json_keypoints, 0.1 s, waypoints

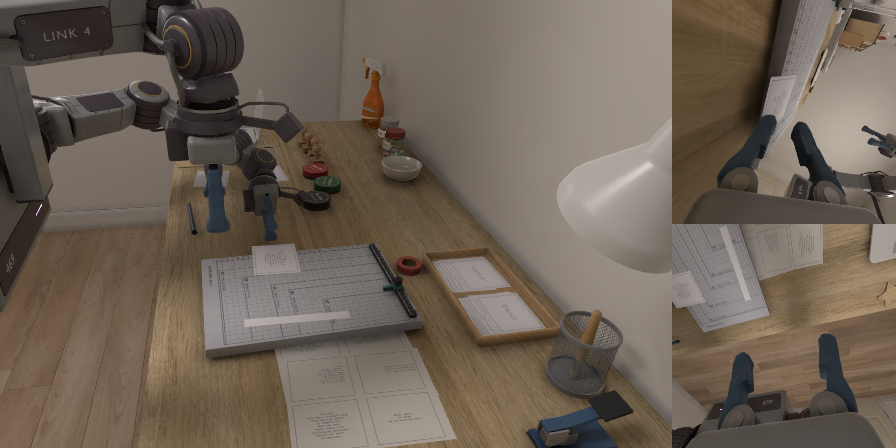R 358 -219 1043, 0 0 -100, 0 -100 0, 72. L 465 123 806, 0 -93 -37, 0 -37 93, 18. Base. Camera 350 -759 1317, 24 84 -49, 97 -25 5
{"right": {"points": [357.9, -219.1, 1163.3, 358.0, -173.1, 1043.3, 357.9, -265.1, 1043.3]}, "left": {"points": [464.1, 234.7, 850.8, 464.7, 116.4, 823.4, 464.6, 130.6, 788.2]}, "base": [0.0, 0.0, 0.000]}

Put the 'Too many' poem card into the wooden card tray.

{"right": {"points": [357.9, -219.0, 1163.3, 358.0, -173.0, 1043.3, 357.9, -265.0, 1043.3]}, "left": {"points": [463.9, 230.7, 827.0, 464.6, 112.4, 799.4, 464.4, 126.7, 764.2]}}
